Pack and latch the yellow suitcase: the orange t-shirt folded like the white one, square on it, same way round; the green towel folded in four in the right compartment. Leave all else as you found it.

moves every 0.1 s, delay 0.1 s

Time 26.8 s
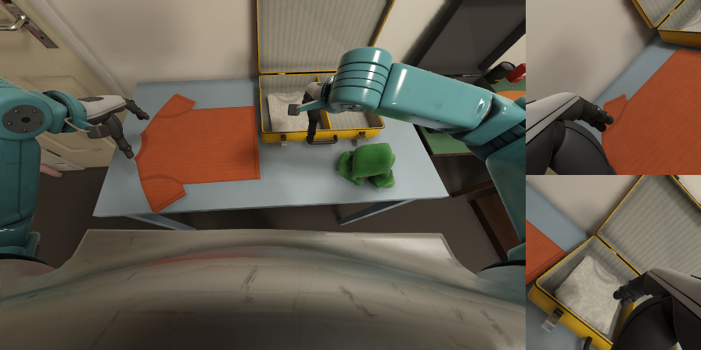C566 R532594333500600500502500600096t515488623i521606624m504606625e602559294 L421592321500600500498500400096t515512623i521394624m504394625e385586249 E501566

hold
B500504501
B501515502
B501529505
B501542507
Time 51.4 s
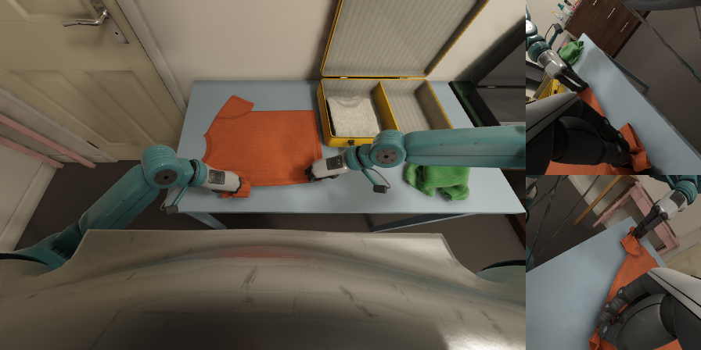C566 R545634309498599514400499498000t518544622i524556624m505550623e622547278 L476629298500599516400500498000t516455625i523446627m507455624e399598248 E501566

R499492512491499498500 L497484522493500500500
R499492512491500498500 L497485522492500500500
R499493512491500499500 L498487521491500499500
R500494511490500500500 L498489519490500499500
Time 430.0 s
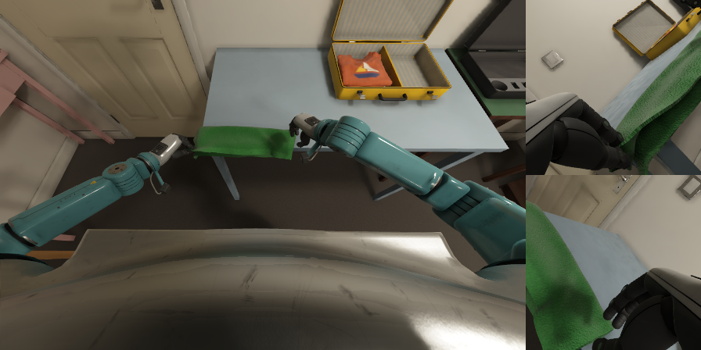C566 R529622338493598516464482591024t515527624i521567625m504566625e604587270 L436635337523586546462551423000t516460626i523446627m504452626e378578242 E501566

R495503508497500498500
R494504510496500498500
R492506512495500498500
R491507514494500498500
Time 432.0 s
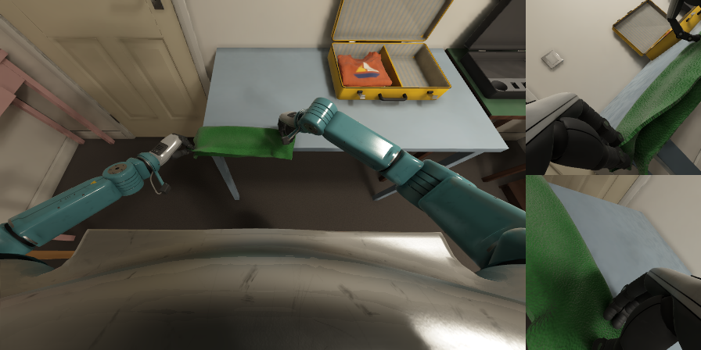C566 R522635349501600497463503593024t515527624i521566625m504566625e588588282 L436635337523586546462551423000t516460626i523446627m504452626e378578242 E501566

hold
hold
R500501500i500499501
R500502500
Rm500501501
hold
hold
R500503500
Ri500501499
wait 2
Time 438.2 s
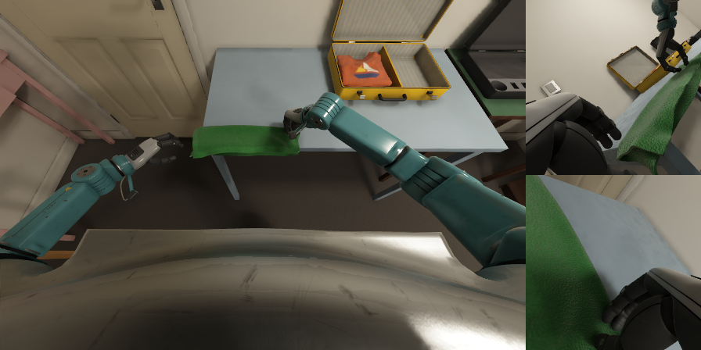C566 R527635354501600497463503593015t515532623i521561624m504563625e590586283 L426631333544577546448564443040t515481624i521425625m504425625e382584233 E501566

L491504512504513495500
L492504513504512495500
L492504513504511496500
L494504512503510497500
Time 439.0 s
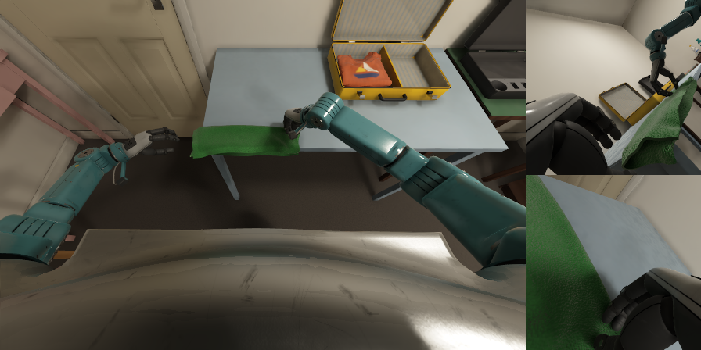C566 R527635354501600497463503593015t515531624i521561625m504563625e590586283 L421633341564567538443575466040t515481624i521425625m504425625e391589256 E501566

hold
hold
hold
L501502500t500504500i500496500m500496500
L502503501t500510500i500491500m500490500
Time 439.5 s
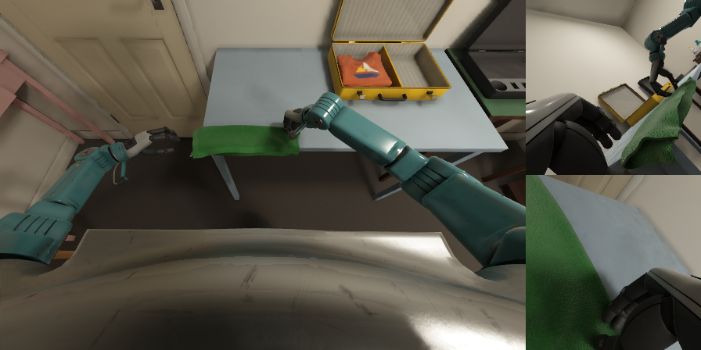C566 R527635354501600497463503593016t515531624i521561625m504563625e590586283 L421634341564567538443574466041t515481624i521425625m504425625e391589257 E501566

L504505503t500514500i500486500m500486500
L505506504500500499500
L507508504501500499500
L508508505501500499500
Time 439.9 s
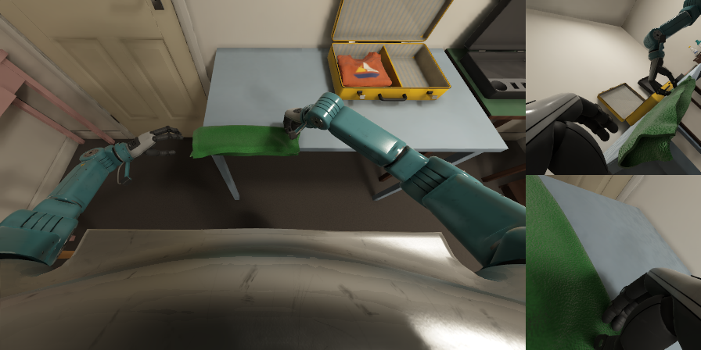C566 R527635354501600497463503593015t515531624i521561625m504563625e590586283 L422636342565566538443575466068t515494624i522411625m504412625e393590259 E501566

L508508505
L509507505500500499500
L510507505500500499500
L510506505501500499500
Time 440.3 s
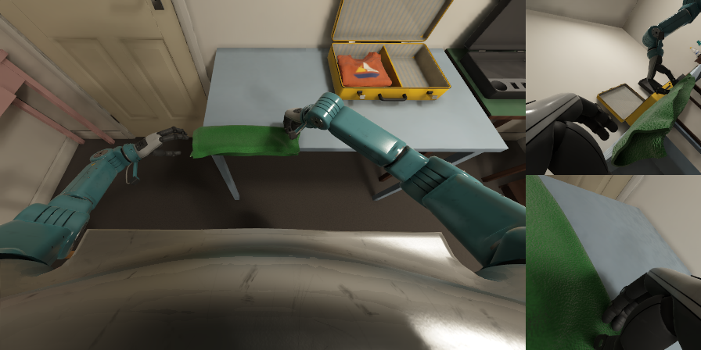C566 R527635354501600497463503593016t515531624i521561625m504563625e590586283 L427639344566565538444576467070t515495624i522411625m504411625e397592263 E501566

L510504506
L511504505
L511503505
L511503505
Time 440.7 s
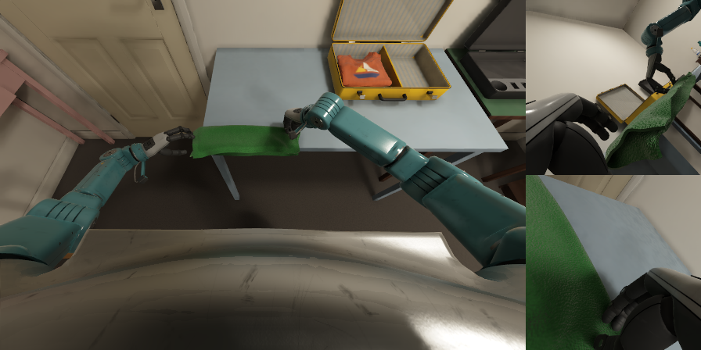C566 R527635354501600497463503593015t515531624i521561625m504563625e590586283 L431641346566564539445577467070t515495624i522411625m504411625e400593265 E501566

L512502505
L512502505
L510501504
L509501504
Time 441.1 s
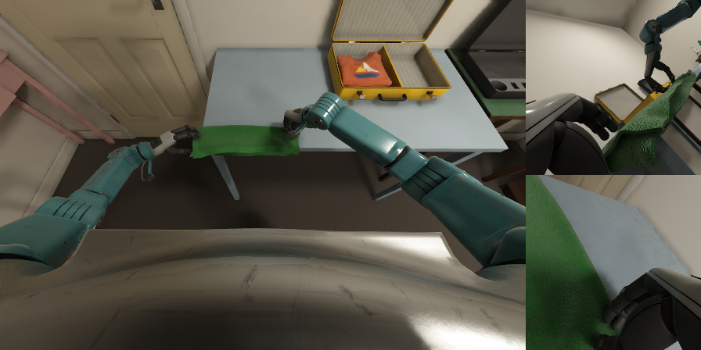C566 R527635354501600497463503593016t515531624i521561625m504563625e590586283 L435642348566564539445577467070t515495624i522411625m504411625e402594266 E501566

L507501502
L505500502
hold
L501500501
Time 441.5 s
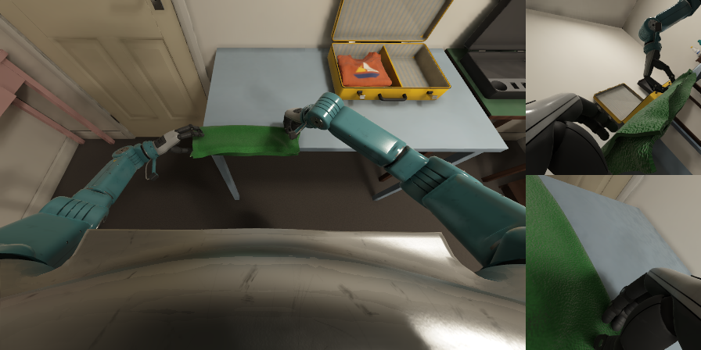C566 R527635354501600497463503593016t515531624i521561625m504563625e590586283 L438642349566564539445577467070t515495624i522411625m504411625e403594267 E501566

hold
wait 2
L502500500t500493500i500506500m500505500
L505500500
L506500500t500494500i500506500m500505500
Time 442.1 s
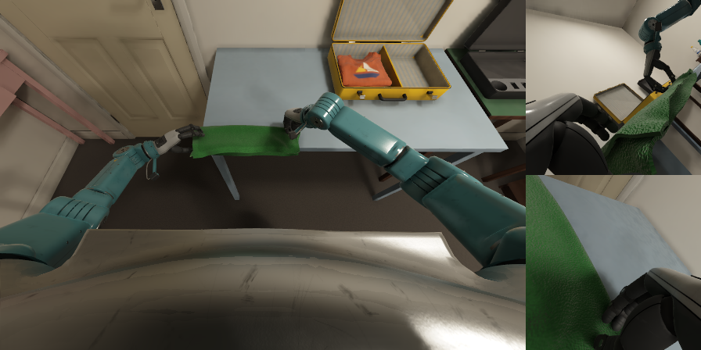C566 R527635354501600497463503593015t515531624i521561625m504563625e590586283 L439642349566564539445577467061t515491624i521415625m504414625e403594266 E501566

L506500500t500495500i500506500m500505500
Lt500496500i500505500m500505500
L502499500t500496500i500505500m500505500
Lt500496500i500505500m500505500
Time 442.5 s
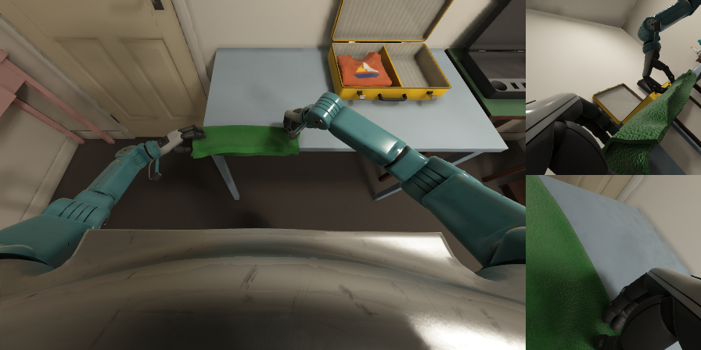C566 R527635354501600497463503593015t515531624i521561625m504563625e590586283 L441642349566564539445577467051t516486624i521421625m504419625e403595266 E501566

L500498500t500496500i500505500m500505500
L499498500t500496500i500505500m500505500
L499498500t499496500i500505500m500505500
L499498500i500505500m500505500
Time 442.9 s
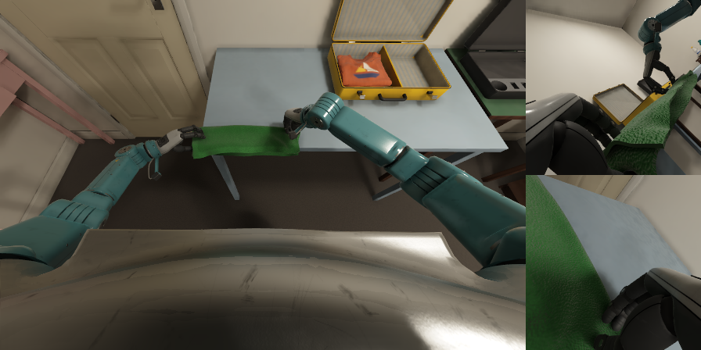C566 R527635354501600497463503593015t515531624i521561625m504563625e590586283 L441641349566564539445577467041t516482624i521426625m504425625e403595265 E501566

L498497500t500496500i500505500m500505500
L498497500t500496500i500505500m500506500
L498497500t500496500i500505500m500506500
Lt500496500i500505500m500506500
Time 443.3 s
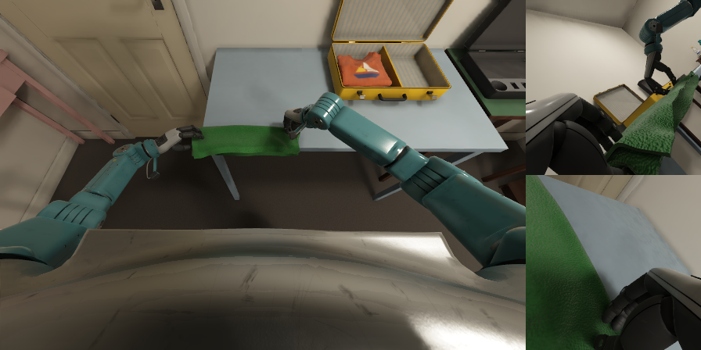C566 R527635354501600497463503593015t515531624i521561625m504563625e590586283 L440639349566564539445577467031t515477624i521431625m504431626e402595264 E501566

L499499500t500496500i500506500m500506500
L499498500t500496500i500506500m500506499
L498498501t500496500i500506500m500507499
L498498501t500496500i500507499m500506499
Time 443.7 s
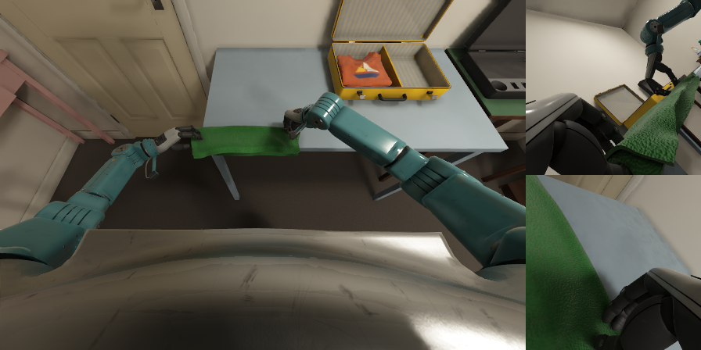C566 R527635354501600497463503593016t515531624i521561625m504563625e590586283 L440638349566564539445577467020t515473624i522437626m504437626e401594264 E501566

Lt500495500i500507500m500506500
L499499500t500495500i499507500m500506500
L498499500t500495500i499507500m500506500
L498499500t500494500i500509499m500507499
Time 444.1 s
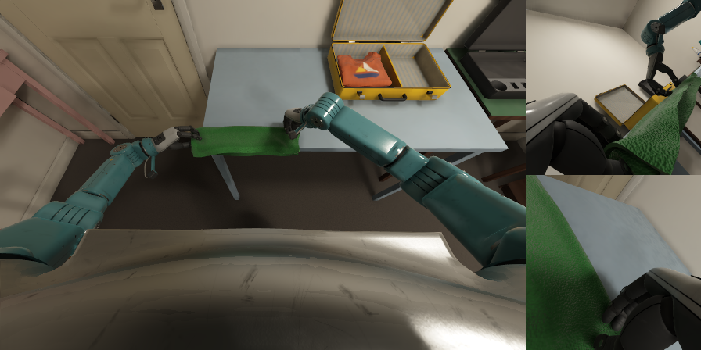C566 R527635354501600497463503593016t515531624i521561625m504563625e590586283 L439638349566564539445577467011t515469625i521442627m504443626e401594264 E501566

L499499500t500494500i500511498m500508499
L499499500t500493499i500506498m501508498
Lt500495499i499507498m501504498
Lt501490497i498511497m501505497
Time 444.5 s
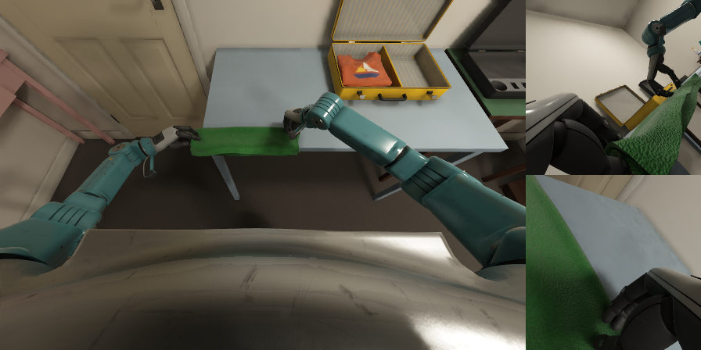C566 R527635354501600497463503593016t515531624i521562625m504563625e590586283 L439637349566564539445577467005t515467625i522445627m504447627e400594263 E501566

Lt501485495i498514495m500506496
Lt501483494i498515494m500508496
hold
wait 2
L500497500
